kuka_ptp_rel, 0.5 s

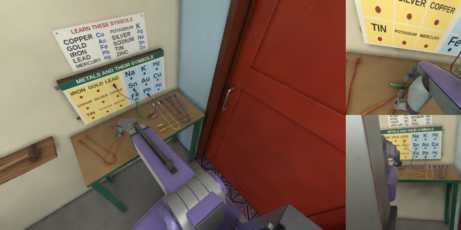R joints 9 72 36 16 -30 18, 676 -38 38, 19 40 -90, 88 -48 -3, 9, tips 18 28 104, 17 68 105, 6 36 87, -8 31 78, -18 32 70. Torso joints 656. Base. Camera 12 116 855, 48 -46 -74, -69 -72 0

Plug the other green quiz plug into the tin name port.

PTP_REL {A1 -1.20, A2 -2.18, A3 27.4, A4 -4.04, A5 1.49, A6 7.02}
GRIP(9.1)
